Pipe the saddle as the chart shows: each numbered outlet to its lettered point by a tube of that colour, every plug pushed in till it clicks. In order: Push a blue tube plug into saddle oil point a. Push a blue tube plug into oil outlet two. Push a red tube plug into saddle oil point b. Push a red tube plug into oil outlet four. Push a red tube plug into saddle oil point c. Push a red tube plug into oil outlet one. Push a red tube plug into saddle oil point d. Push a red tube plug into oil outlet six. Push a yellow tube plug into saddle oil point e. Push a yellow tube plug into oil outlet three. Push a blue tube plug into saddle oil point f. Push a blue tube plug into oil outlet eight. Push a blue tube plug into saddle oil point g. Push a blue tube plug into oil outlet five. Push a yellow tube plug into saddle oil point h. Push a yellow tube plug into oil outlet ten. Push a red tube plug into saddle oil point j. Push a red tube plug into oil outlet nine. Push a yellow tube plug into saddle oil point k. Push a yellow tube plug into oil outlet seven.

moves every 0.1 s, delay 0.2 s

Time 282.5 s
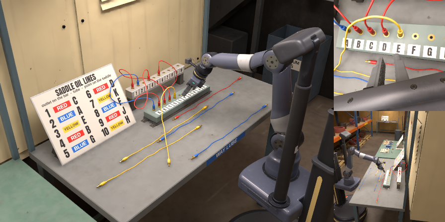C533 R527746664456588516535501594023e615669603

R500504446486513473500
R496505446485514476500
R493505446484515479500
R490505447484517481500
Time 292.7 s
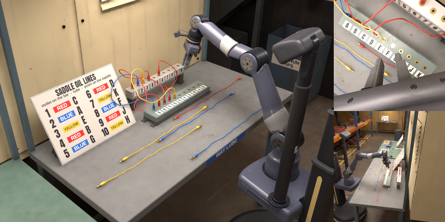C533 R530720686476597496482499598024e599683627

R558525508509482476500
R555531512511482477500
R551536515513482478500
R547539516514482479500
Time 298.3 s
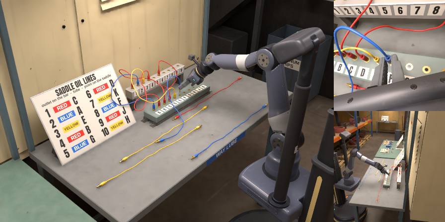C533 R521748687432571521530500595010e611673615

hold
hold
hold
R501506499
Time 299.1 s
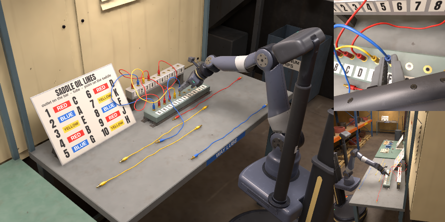C533 R521752687433571521530500595010e610674616

R501511499
R501516500499500498500
R500520500499500496500
R500523500498500495500
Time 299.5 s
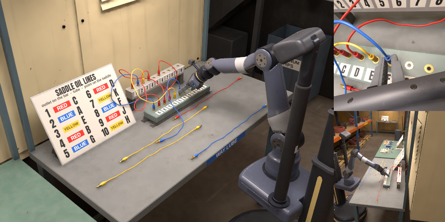C533 R521754687432570521530500595010e610674617

R500527500
R500527500497500495500
R500522500
R500513499498500496500
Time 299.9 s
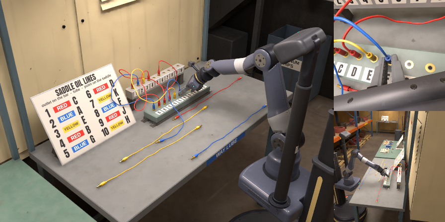C533 R521757687432570522530500595010e609675618

R501504499499500498500
R501499499499500499500
R501496499
hold
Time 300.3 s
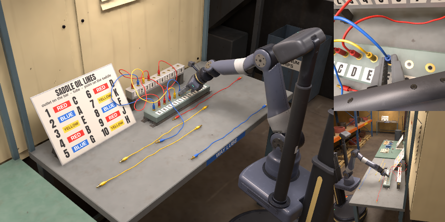C533 R521757687432570522530499595010e609675617

hold
R501497500500500501510
R502497499500500501509
R505497498
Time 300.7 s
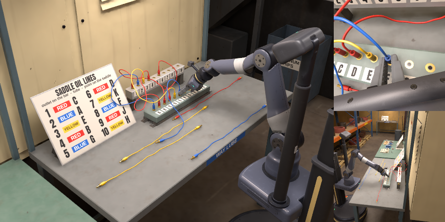C533 R521757687433571521530500595010e609675617

R507495497
R512489494499500497500
R515484489497502493500
R514484483495504487500
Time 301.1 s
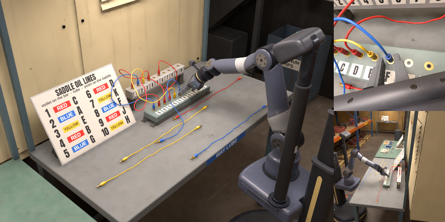C533 R523755686433571521530500595019e610674616

R511487477493506481505
R508490474491509479500
R504494472491511479500
R500496471490512480500
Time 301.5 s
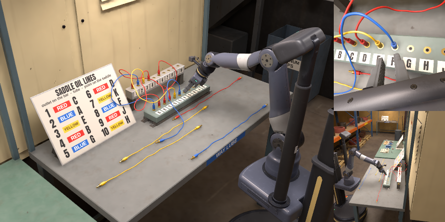C533 R528749679449584519536501593024e613671610

R498498471490513481500
R497499471489514483500
R495500470488515484500
R494501471488516486500
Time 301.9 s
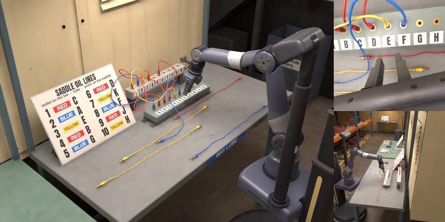C533 R529746667479597513552500585024e607673609

R493502471488517487500
R493503471487518489500
R492503471487520490500
R491503472487521491500
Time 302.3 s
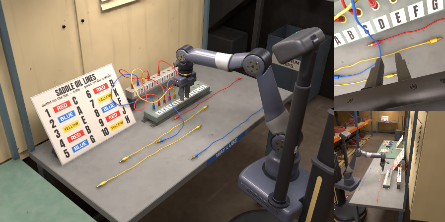C533 R526747654502600498571500570024e596678611

R491503472487522493500
R491504472487523495500
R491504472488524496500
R491504473488526497500
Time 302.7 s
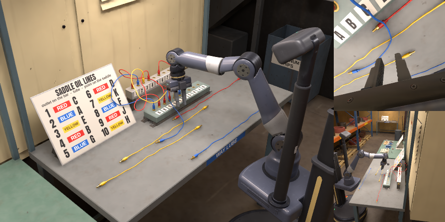C533 R522749641512596476590500544024e588683614

R490504474488527499500
R490505474489528500500
R490507474490529501500
R490507474491530502500
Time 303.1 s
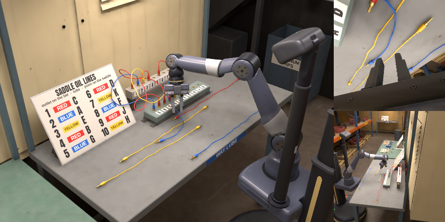C533 R517751629503590456600500506024e588683614

R490508476492531502500
R490511478493532503500
R491513480495533504500
R493514485496532504500
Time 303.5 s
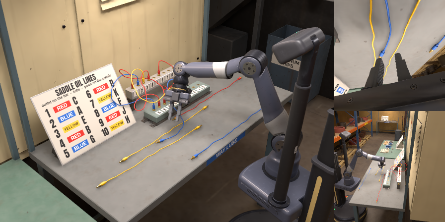C533 R512755618478582448592500461024e595678610

R494514491497528503500
R496511496499518502500
R499507498500509501500
R500503500
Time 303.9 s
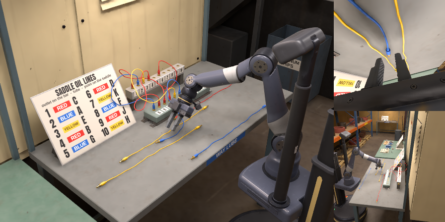C533 R508761611452577459565499424024e602673603

hold
hold
hold
R490507492500503500494
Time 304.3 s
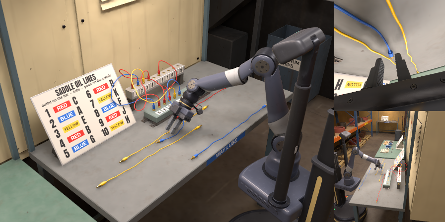C533 R507763611448577463558500419024e603673602

R480515484500506500500
R481516485
R487512490
R493508495500501501500
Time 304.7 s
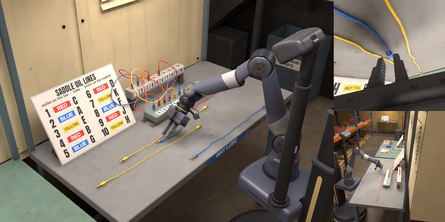C533 R502767606446577465554500416018e600674601

R497505498
R500504499
R500503500
hold
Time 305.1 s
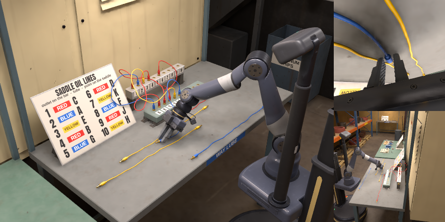C533 R498771604445576466553500415018e595676601

hold
R501501500500500500482
hold
hold
hold
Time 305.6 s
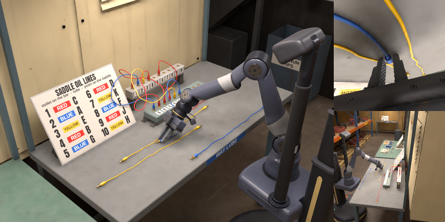C533 R498771604445576466553501415012e595676601

R501501499
hold
hold
hold
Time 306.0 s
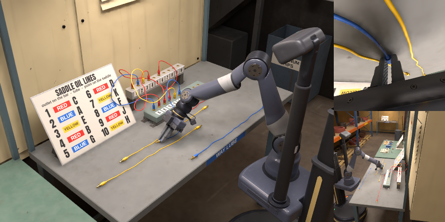C533 R498771604445576466553500415010e595676601

R501494500
R501484501500498499500
R502470505502492497500
R505460511504485495500
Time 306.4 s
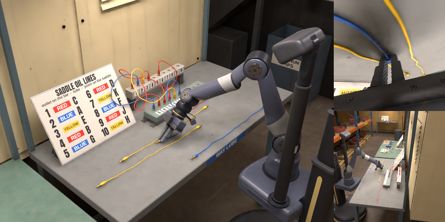C533 R498771604445576466553500415010e595676601

R508457520507477492500
R512460528511471489500
R514464534513469490500
R515468538514470491500
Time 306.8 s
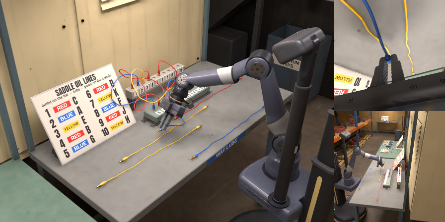C533 R500755609459583461570501429010e597675602

R515471541515470493500
R515473543516470495500
R515476543516471496500
R515477545517471498500
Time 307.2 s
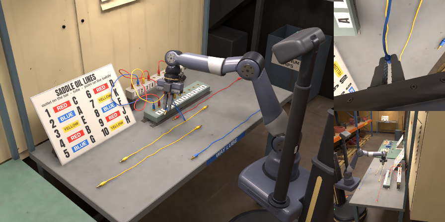C533 R506740625488594468595501467010e590680608

R513479547517472500500
R512480548516473502500
R510483550516473503500
R508485551516475505500
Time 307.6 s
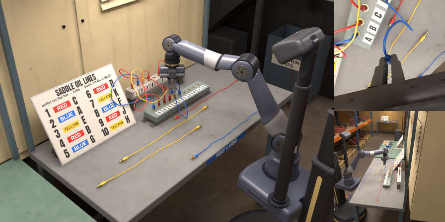C533 R512730645500600491600501510010e586684612

R505486551516476507500
R504488551515476509500
R503491551514477510500
R501492553514478511500
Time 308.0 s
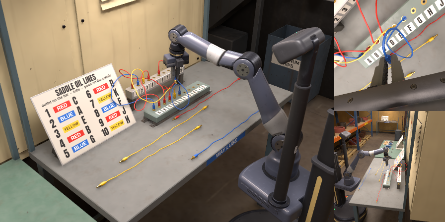C533 R515723667492599513588500547010e590683616

R499494553513478512500
R498496553511479513500
R497500553510480514500
R495503553510481515500
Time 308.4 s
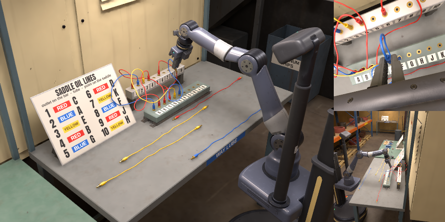C533 R515720690471592526567500574010e595682621

R492509551508482516500
R491515547507482516500
R490522536506483515500
R490523524505486514500
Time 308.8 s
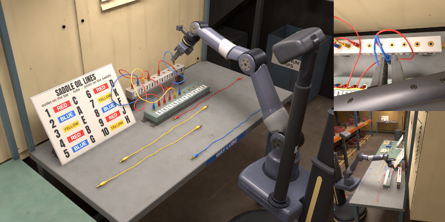C533 R512722713445579525542501591010e597687633

R492519513503491510500
R496512505501496505500
R498505501
hold
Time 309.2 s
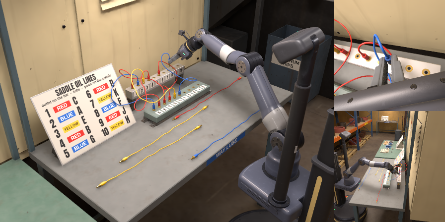C533 R508732725426565517522500597010e597696644

hold
hold
R501499499
hold
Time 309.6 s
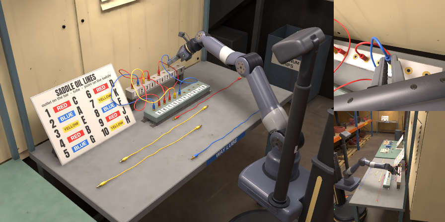C533 R507733726425564516522500598010e597697645

R501499498
hold
hold
hold
hold
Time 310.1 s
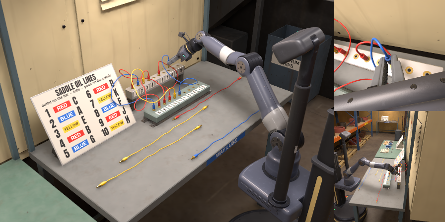C533 R507733725425564516522500598010e597697645

R502499495
R502501490
R502504491
R501508496
R501507501
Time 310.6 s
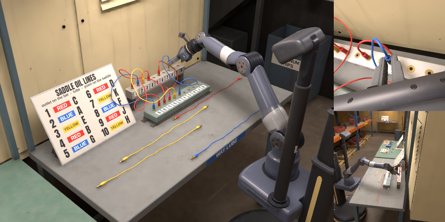C533 R507733723425564516522500598010e598695643

R501504503
R501500506
R501500506
R501500504
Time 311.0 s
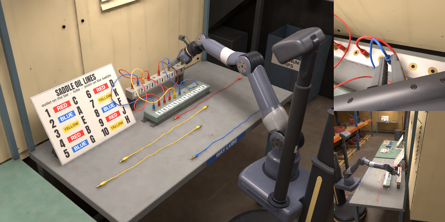C533 R507736723425564516522500598010e598695643

R501499501501500501500
R500501500
R500505499
R501508499
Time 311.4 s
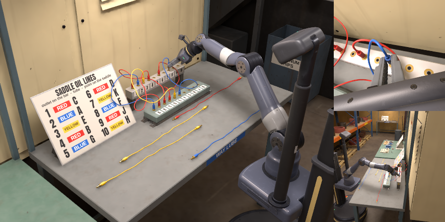C533 R507737725425564516521500598010e597696644

R501510499500500499500
R500515499499500498500
R500518499499500497500
R500522499498500495500
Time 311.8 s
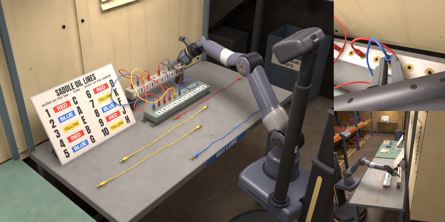C533 R507739725425564517521499598010e597696644

R500525500
R500524499498499495500
R500523499
R500514499498499497500
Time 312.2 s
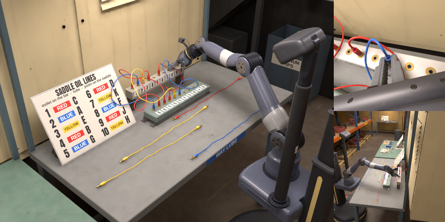C533 R507741725425564517522499598010e597696645

R501504499498500499500
R501500499
R501497499499500499500
R501496499
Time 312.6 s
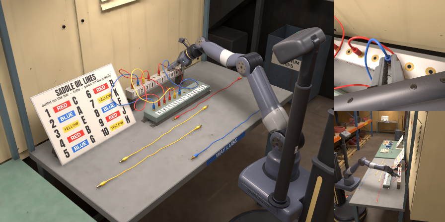C533 R507741725425564517522499598010e597696644

R501496499500499501500
hold
hold
R501497499500500501510
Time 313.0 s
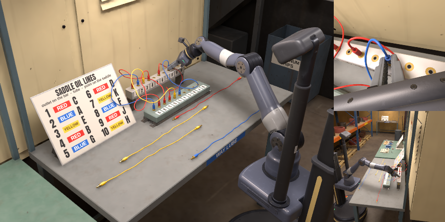C533 R507741725425565516521500598010e597697645

R502496499500500501509
R506492498
R511486497
R521471494
